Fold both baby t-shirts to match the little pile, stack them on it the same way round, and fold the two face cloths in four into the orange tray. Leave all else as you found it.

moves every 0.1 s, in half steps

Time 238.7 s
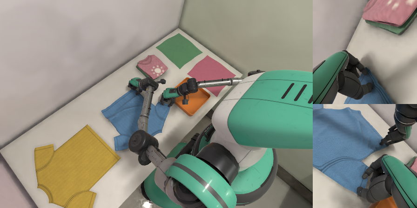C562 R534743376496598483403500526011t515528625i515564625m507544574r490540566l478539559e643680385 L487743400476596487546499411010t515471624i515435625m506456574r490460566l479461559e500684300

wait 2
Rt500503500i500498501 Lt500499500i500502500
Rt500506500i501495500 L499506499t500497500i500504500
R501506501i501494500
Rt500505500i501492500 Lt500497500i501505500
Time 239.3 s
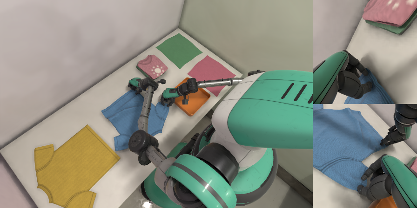C562 R534743376496598483403500526003t515533625i516560626m507544574r490540566l478539559e643680385 L487743400476596487546499411006t515469624i515438625m506456574r490460566l479461559e500684300

Rt500505500 Lt500497501i501505500
Rt500505500i501493500 Li501505500
R503506500t500505500i501493499 Lt500497500i501505500
Rt500506499i501492498 Lt500494500i500505500
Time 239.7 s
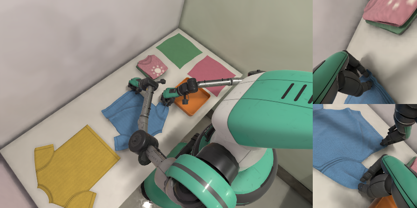C562 R534743376496598483403500526000t516538625i517554626m506543574r490540566l478539559e643680385 L487743400476596487546499411001t515466625i516443626m506456574r490460566l479461559e500684300

Rt500506500i501493498 Li500506500
Ri500497499 Lt500495500i501506500
Rt500510497i502489497m500500499 Lt500494500i501507499
R500506500t501517493i503481493m500500497r500500497l501500497 Lt500494500i501507498
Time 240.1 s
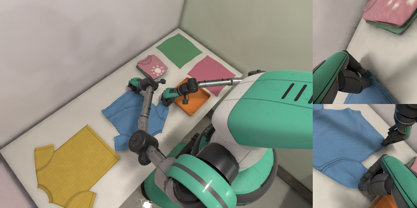C562 R534743376496598483403501526000t516539625i517554626m506544574r490540566l478539559e643680385 L487743400476596487546499411000t515462625i516446626m506456574r490460566l479461559e500684300

Rt502522490i505475489 Lt500492499i501507498
R500504500m500500497 Lt501493498i501507498
Rm500500497r500500497l501501497 Lt502485495i503515495m500500498r500500497l500500499
R501506501m500500497 Lt502478491i504522491m500500497l500500497
